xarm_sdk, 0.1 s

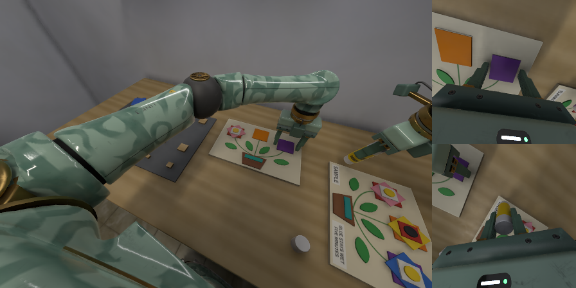R 616 -173 110, 22 15 -96, 76 -65 7, 29. L 629 6 21, 0 0 -100, 15 -99 0, 64. Base. Head 32 49. Camera 206 41 413, 56 35 -75, 52 -85 0
right.set_servo_cartesian([616.2, -173.4, 109.9, 175.9, -14.8, 50.5])
right.set_gripper_position(223)
left.set_servo_cartesian([629.5, 5.5, 21.1, 179.8, -0.2, 8.6])
left.set_gripper_position(496)
base.move(0.0, 0.0, 0.0)
head.move(31.5, 48.7)

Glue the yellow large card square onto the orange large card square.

right.set_servo_cartesian([616.1, -173.3, 110.1, 175.9, -14.8, 50.5])
right.set_gripper_position(146)
left.set_servo_cartesian([629.4, 5.9, 24.5, 179.6, -0.2, 8.7])
left.set_gripper_position(543)
base.move(-0.1, 0.0, 0.0)
